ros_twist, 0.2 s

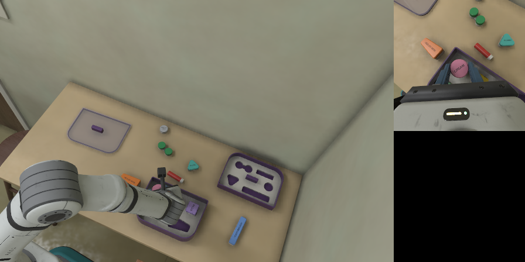R 494 -230 55, 40 41 -82, 71 -70 0, 43. Base. Camera 138 -457 1140, 49 18 -85, 47 -88 9

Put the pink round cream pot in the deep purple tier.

twist: {linear: {x: 0.000, y: 0.001, z: -0.009}, angular: {x: -0.04, y: -0.04, z: 0.00}}
gripper: {position: 0.034}
cmd_vel: {linear: {x: 0.000, y: 0.000}, angular: {z: 0.00}}
